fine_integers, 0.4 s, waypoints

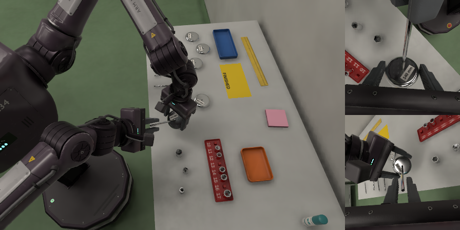R 405 259 1036, 12 71 -70, 44 -67 -60, 16. L 419 346 955, -3 -16 -99, -99 17 0, 69. Camera 632 39 1623, -30 41 -86, 82 58 -1
40502,25907,103597,-23222,-4880,-3662,1603,41935,34593,95476,19412,-23098,1570,6918

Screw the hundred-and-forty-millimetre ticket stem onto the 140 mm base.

40506,25874,103593,-19785,-14913,-7695,1603,41928,34596,95554,19412,-23097,1575,5932
